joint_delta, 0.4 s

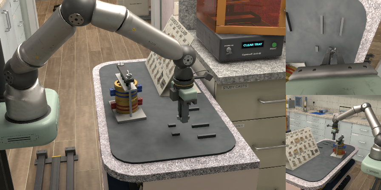R joints 44 44 39 91 -33 56 -4, 581 -171 83, 1 -1 -100, 18 -98 1, 17. Torso joints 481. Base. Camera 283 -1300 741, 13 89 -44, 99 -15 -3

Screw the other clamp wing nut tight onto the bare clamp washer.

R555466610574463520243492 B500500500
